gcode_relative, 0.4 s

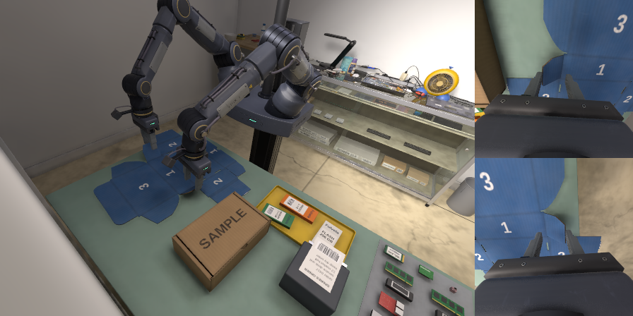R 578 -151 881, 1 7 -100, -13 -99 -7, 47. L 613 118 882, -1 -8 -100, -12 -99 8, 47. Base. Camera 958 497 1405, -66 -42 -63, -60 80 10

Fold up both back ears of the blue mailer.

T1 G91 G1 X4.6 Y42.6 Z7.5 A1.8 B0.1 C-0.3 S45.8
T2 G91 G1 X-6.6 Y-42.7 Z7.1 A-1.4 B0.1 C-0.3 S45.9
